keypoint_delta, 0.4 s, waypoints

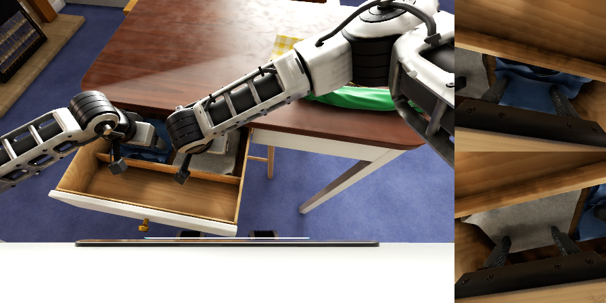R -51 479 273, 7 92 39, -99 0 17, 80. L -219 489 285, 5 96 27, -98 0 17, 80. Base. Head 0 62. Camera 1186, 0 88 47, 100 0 0

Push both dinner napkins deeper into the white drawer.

R500504501498506485498506485 L499501495497502485497503485 B500500500 E500499
